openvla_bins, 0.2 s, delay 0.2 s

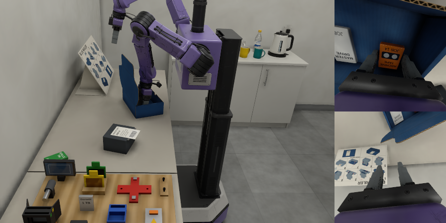R -288 -392 1602, -26 83 49, 12 53 -84, 40. L -141 -24 1639, -18 89 42, 40 46 -80, 65. Base. Camera 793, 6 -88 -47

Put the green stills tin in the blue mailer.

128 128 128 128 128 128 109 135 96 109 128 128 128 176 128 128 128
